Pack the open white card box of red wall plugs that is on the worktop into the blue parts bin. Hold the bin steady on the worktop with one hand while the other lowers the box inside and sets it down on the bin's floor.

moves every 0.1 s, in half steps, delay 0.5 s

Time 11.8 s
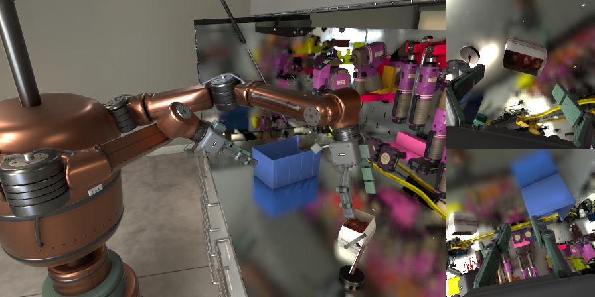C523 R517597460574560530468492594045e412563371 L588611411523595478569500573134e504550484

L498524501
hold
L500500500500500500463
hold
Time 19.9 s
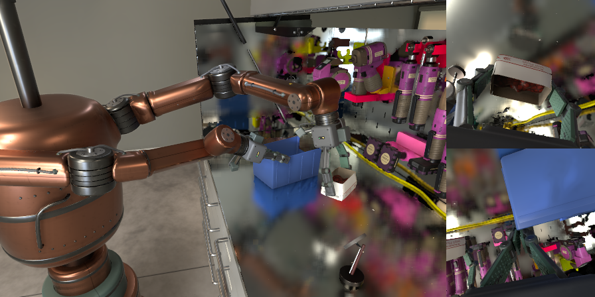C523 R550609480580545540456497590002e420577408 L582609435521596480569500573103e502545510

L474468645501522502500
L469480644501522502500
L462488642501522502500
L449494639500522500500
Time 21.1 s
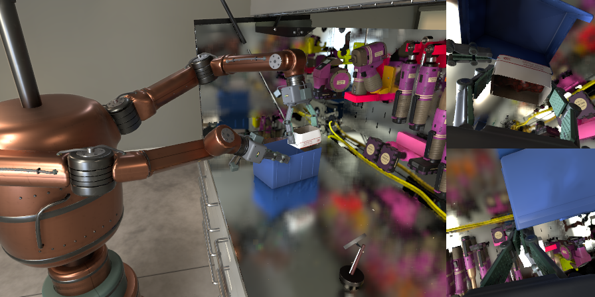C523 R550609480580545540456498590002e420577408 L568594494514595474588500547103e480540553

L498592501
L498566501
R499500498 L498546501
L497530500
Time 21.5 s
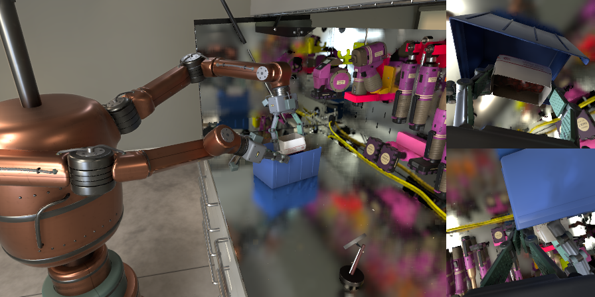C523 R550609480580545540457498590002e420577408 L560608503513595473590500544103e471540561

L497520500
L499512498
hold
hold
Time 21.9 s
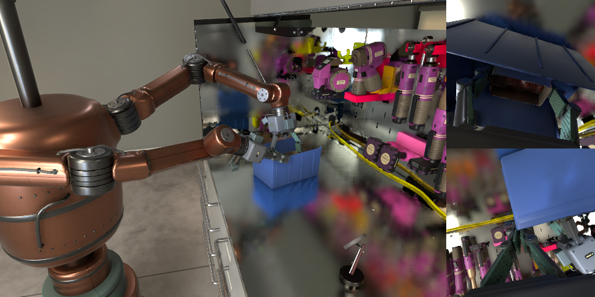C523 R550609480580545540456497590002e420577408 L560625503513596473590500544103e473541560

hold
L500496500
hold
hold
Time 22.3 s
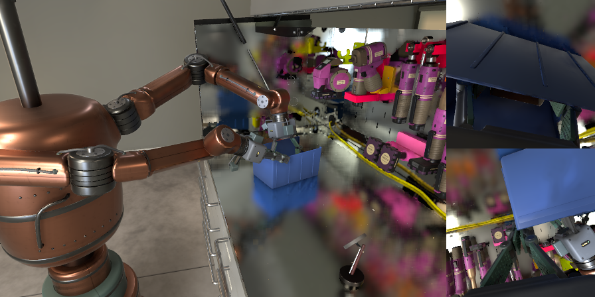C523 R550609480580545540456497590002e420577408 L560630503513596473590500544103e474541559

hold
L499498498500500500515
hold
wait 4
L497492500
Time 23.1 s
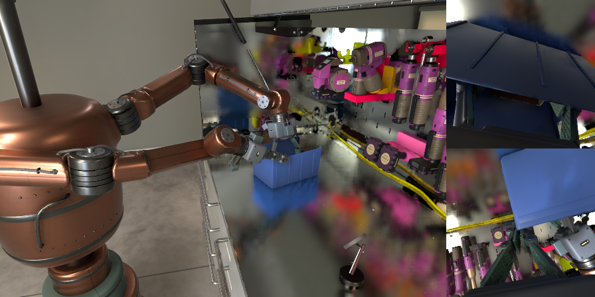C523 R550609480580545540456497590002e420577408 L560630503513596473590500544103e474541559

L497474500
L498446501
L500416500
L500392500
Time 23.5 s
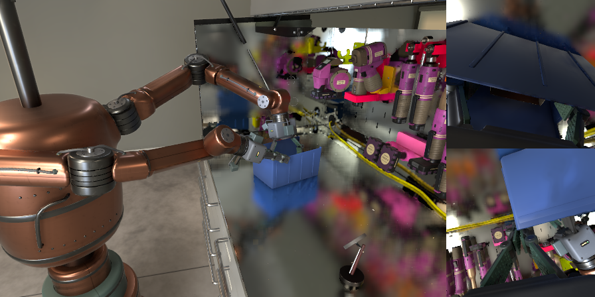C523 R550609480580545540456497590002e420577408 L560630503513596473590500544118e474541559

L499376498
R499500498500500500539 L499370498
L499370498
L500380500
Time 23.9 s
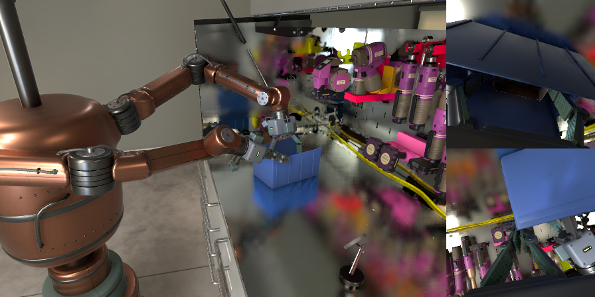C523 R550609480580545540456497590002e420577408 L559626503513596473590500544118e473541560

L498396501
R496494498 L497420500
R492486496 L497452500
R487474492
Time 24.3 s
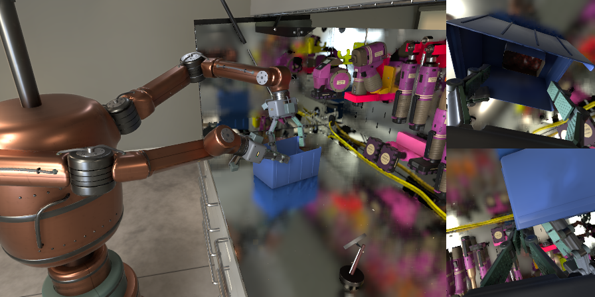C523 R550609480580545540456497590005e420577408 L559607503513595473590500544118e471540561

R479462488
R471450485 L499498498
R459438479
R449430476500500500525
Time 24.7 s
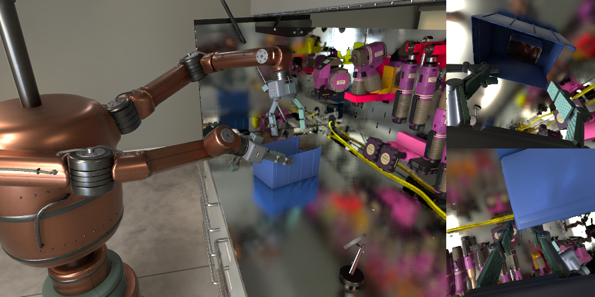C523 R550609480580545540456497590039e420577408 L559590504513596473590500544118e471539561

R443430471
R444436472e489466426
R448446474
R460458480
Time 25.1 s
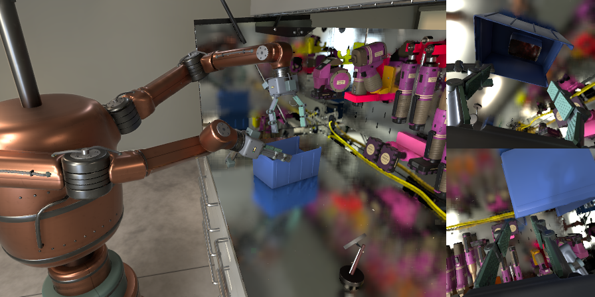C523 R547603478580545540457498590045e420575402 L560589504513596473590500544118e471539560

R473474488
hold
hold
hold
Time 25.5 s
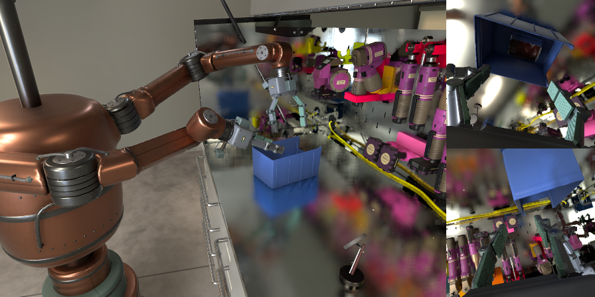C523 R538592474580545539457498590064e418572390 L559589503513596473590500544118e471539560

hold
hold
hold
hold
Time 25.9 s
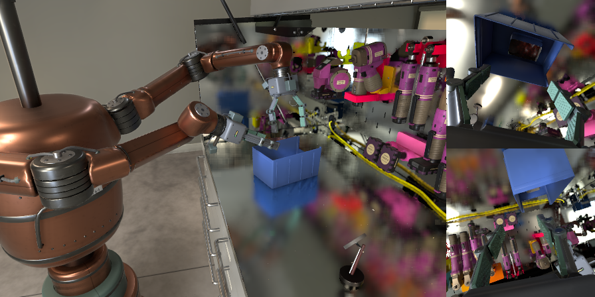C523 R534588472580545540457498590070e417568384 L559589503513596473590500544118e471539560

hold
hold
hold
hold
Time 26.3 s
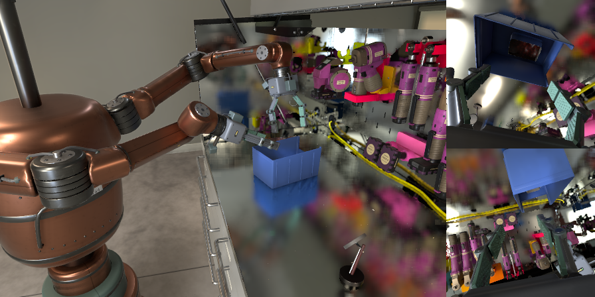C523 R534588472580545540457498590070e417568384 L559589503513596473590500544118e471539560

hold
hold
hold
hold
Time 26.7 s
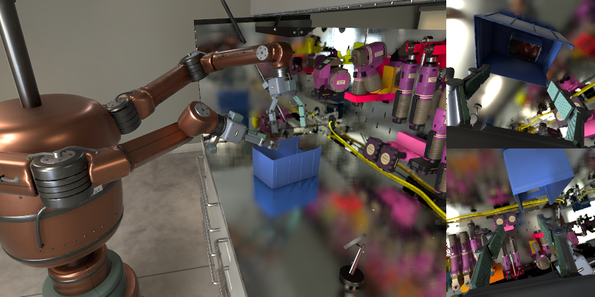C523 R534588472580545540457498590070e417568384 L559589503513596473590500544118e471539560

done
